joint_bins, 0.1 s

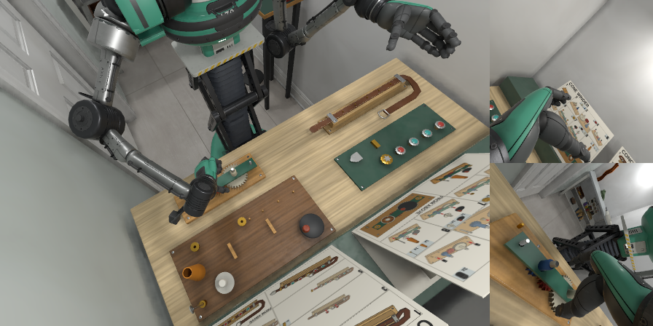R joints 48 50 -59 83 101 -107 -159, 376 -239 74, 1 42 -91, -100 -2 -2, 83, tips 15 -1 124, 23 97 126, 6 97 125, -10 41 66, -22 39 60. L joints 3 -1 16 140 19 -55 74, 486 260 391, 80 -60 -5, -60 -80 -2, 96, tips 15 12 123, 21 -106 124, 4 -106 125, -13 -107 122, -28 -104 102. Torso joints 398. Base. Camera 684 -247 770, -40 14 -91, 51 86 -9

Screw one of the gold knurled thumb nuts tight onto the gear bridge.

126 134 131 136 128 135 135 172 128 131 128 128 126 128 128 124 128 128 128 128 128 128 128 128 128 128 128 128 128 128 255 128 128 128 128 128 128 128 128 128 128 128 128 128 128 128 128 128 128 128
